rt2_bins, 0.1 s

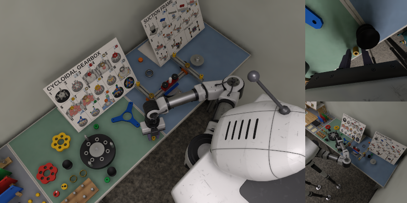R 494 -10 21, -20 12 -97, -49 -87 -1, 30. Base. Camera 215 292 1227, 31 -33 -89, -70 -71 1

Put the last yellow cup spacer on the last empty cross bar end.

0 128 128 128 128 128 128 254 128 128 128
